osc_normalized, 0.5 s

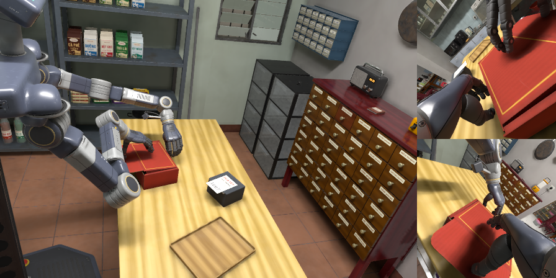R 430 12 932, 10 1 -100, 98 16 10, 96, tips 16 -9 122, 21 106 124, 4 106 125, -12 107 122, -28 104 102. L 607 40 873, 4 -17 -98, 11 98 -17, 30, tips 15 -25 124, 21 -69 125, 4 -69 125, -13 -69 122, -27 -72 109. Base. Camera 23 -1070 1727, 50 70 -51, 85 -50 15

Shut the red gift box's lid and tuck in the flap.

[-0.017, -0.008, -0.048, 0.010, -0.054, -0.025, -1.00, 0.000, 0.000, 0.000, 0.000, 0.000, 0.000, 0.000, 0.000, 0.000, 0.000, 0.000, 0.000, 0.000, 0.000, 0.000, -0.039, -0.021, 0.002, 0.000, 0.002, -0.019, 0.38, 0.000, 0.000, 0.000, 0.000, 0.000, 0.000, 0.000, 0.000, 0.000, 0.000, 0.000, 0.000, 0.000, 0.000, 0.000, 0.000, 0.000, 0.000]
